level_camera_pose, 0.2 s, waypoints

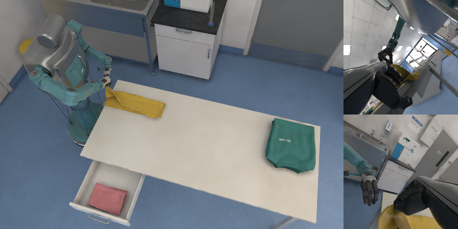R -539 1736 1337, -2 95 31, 69 -21 70, 0, tips 14 39 125, 21 45 124, 5 47 125. L -576 1864 1435, 15 61 -77, -12 79 60, 44, tips 15 -17 125, 21 -77 126, 4 -77 125. Base. Camera 2678, -3 85 52, 100 3 0
R365934584498595531569479570000t500500500i500500500m500500500 L356966609515561423488579560044t500500500i500500500m500500500 B500500500

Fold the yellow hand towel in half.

R368932588505594533568473568000t506535482i497479489m500488493 L356966609515561423488579560045
